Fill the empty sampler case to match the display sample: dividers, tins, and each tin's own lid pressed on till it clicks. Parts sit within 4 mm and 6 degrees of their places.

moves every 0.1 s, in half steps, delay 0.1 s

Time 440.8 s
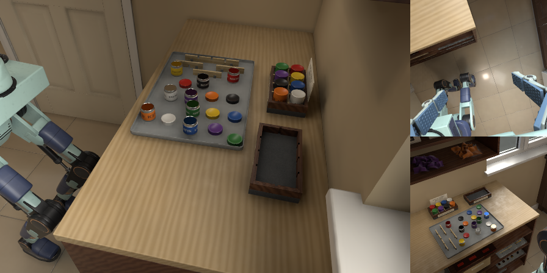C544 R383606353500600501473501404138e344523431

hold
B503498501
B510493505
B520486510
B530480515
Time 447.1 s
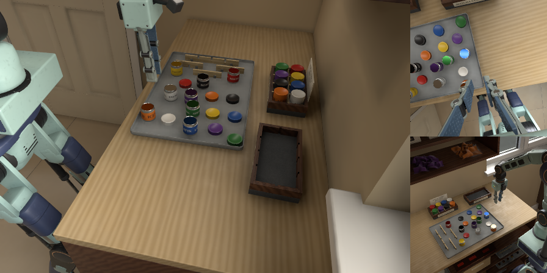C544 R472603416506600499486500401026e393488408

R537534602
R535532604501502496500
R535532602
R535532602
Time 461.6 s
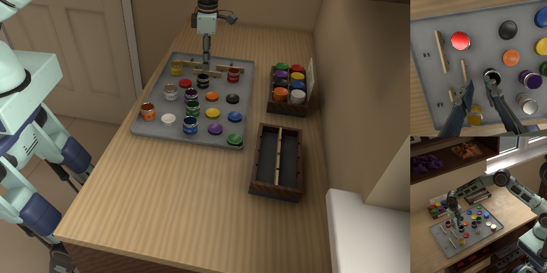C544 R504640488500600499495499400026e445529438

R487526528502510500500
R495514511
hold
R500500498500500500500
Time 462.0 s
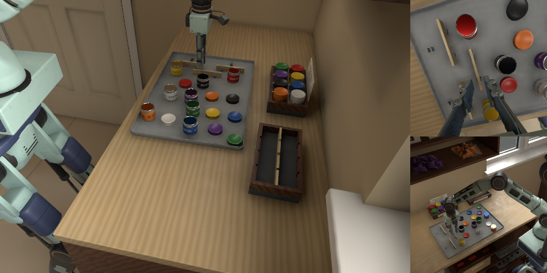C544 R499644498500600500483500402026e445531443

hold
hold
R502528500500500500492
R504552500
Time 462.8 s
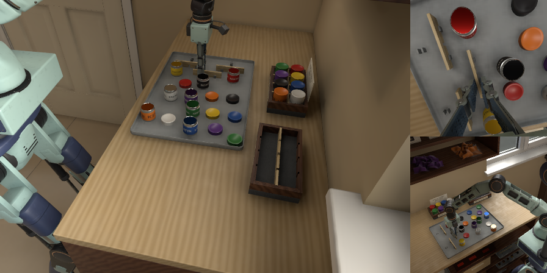C544 R500652498500600500482500402007e447536445

hold
hold
R500470498
R501436496
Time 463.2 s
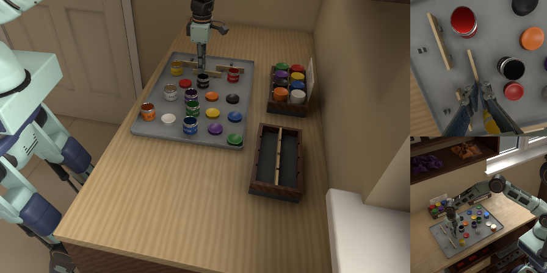C544 R500652498500600500482500402005e447536445

R507416479
R517426458
R533454427
R543486406
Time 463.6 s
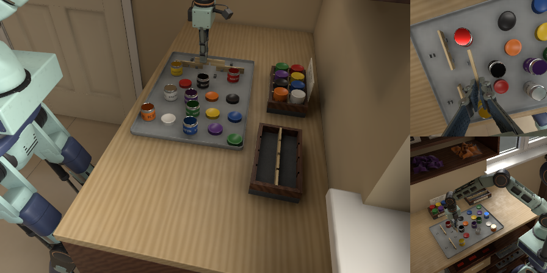C544 R503636492501600500482500402005e444527440

R548504397500502502500
R546504398
R545504396
R546504398e515506444
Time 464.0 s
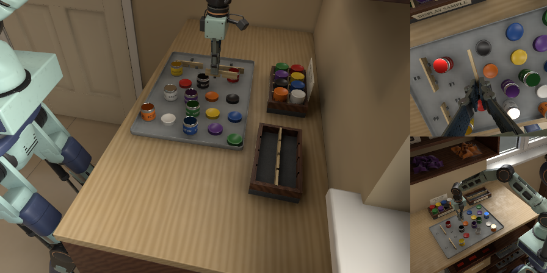C544 R512636470500600500482500402005e446526428

R545504396498502498500e515508444
R546504398
R546502398
R546502398500502500500
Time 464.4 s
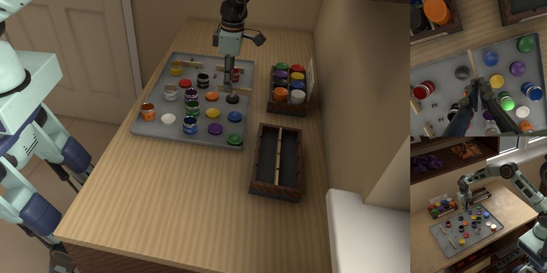C544 R522637447500600500481500402005e449527417

R546504398
R546504398
R546502398
R545502396
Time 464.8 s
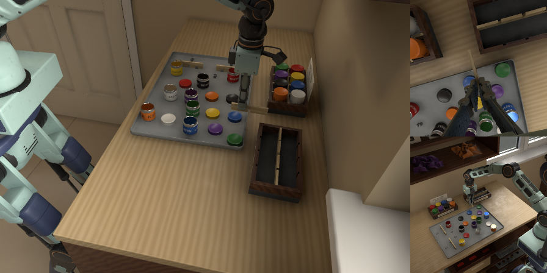C544 R532637425500600500480500402005e453533407

R544504398500502498500
R546504398
R546504398498502500500
R544504404
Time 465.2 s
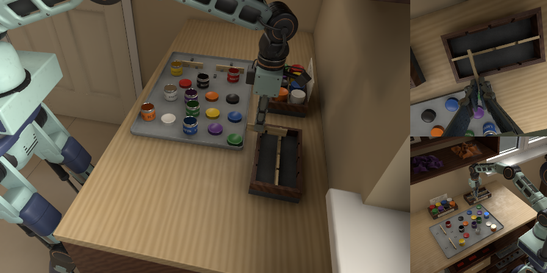C544 R542638403500600501479501402005e457542398

R532510432
R517514462
hold
R502502498
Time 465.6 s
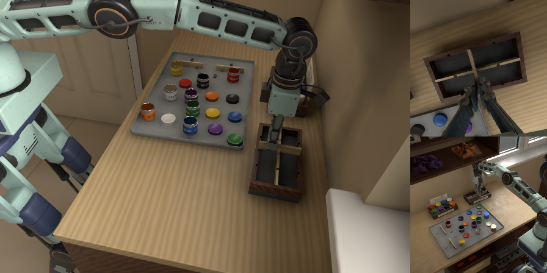C544 R548640390500600500479500402005e461557395

R500500500
hold
hold
R500504502
R502508504
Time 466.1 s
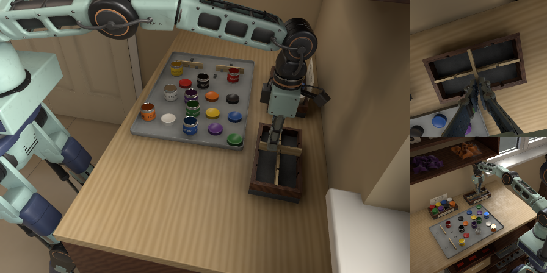C544 R548640390500600500479500402005e461558395

R502510502
R500508500
R500504498
R500504496
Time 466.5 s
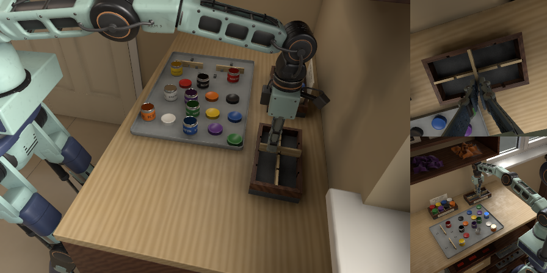C544 R548642390500600500479500402005e461559395

R499504494
hold
R500506498
R500506502
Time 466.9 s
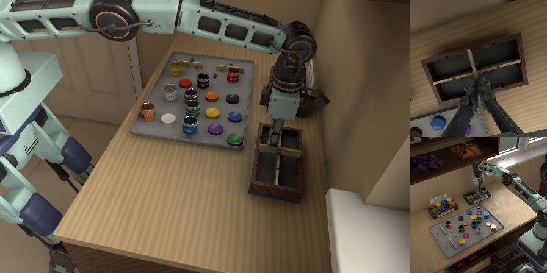C544 R548642390500600500479500402005e461559395

hold
R500502502
hold
hold
hold
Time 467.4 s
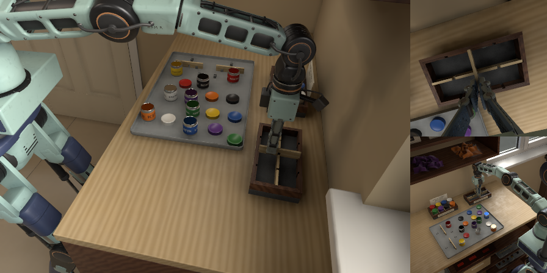C544 R548643390500600500479499402005e461559395

R500508500
R500518500
R500524500
R500524500
R500514500
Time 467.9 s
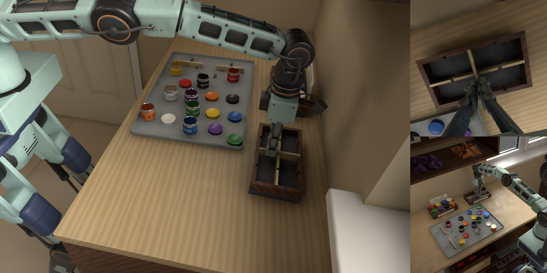C544 R548645390500600500479500402005e461561395

hold
hold
R500502500500500500510
hold
